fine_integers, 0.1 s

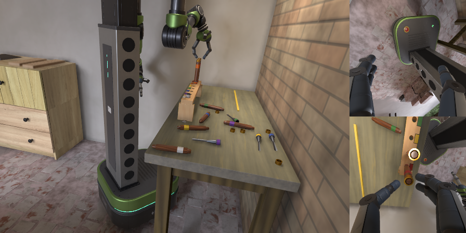R 365 -87 1028, -6 2 -100, -84 54 6, 31, tips 0 -25 146, 12 24 146, -12 24 147. L 139 286 689, -20 -33 -92, -16 -92 36, 126, tips 0 75 145, 12 -74 147, -12 -74 147. Base. Camera -539 -1061 1181, 56 73 -39, 81 -58 8
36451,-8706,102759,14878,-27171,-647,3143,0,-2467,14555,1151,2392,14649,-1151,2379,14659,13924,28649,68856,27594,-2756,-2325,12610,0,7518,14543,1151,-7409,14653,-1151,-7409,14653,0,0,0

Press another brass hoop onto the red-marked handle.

36387,-8725,103376,14872,-27159,-647,852,0,-1267,14555,1151,1192,14649,-1152,1179,14659,13926,28634,68860,27603,-2760,-2305,12610,0,7519,14542,1151,-7410,14652,-1152,-7410,14652,12,4,0
